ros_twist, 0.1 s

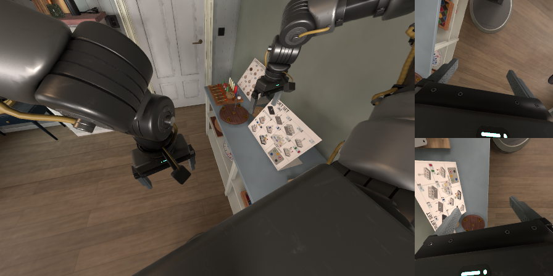R 440 -454 458, 0 0 -100, 0 100 0, 110. L 316 -23 461, 0 0 -100, 0 100 0, 110. Base. Camera 119 -35 815, 58 -29 -76, -45 -89 0

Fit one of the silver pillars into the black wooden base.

right_twist: {linear: {x: 0.000, y: 0.000, z: 0.000}, angular: {x: 0.00, y: 0.00, z: 0.00}}
right_gripper: {position: 0.110}
left_twist: {linear: {x: 0.000, y: 0.000, z: 0.000}, angular: {x: 0.00, y: 0.00, z: 0.00}}
left_gripper: {position: 0.110}
cmd_vel: {linear: {x: -0.001, y: 0.000}, angular: {z: -0.11}}
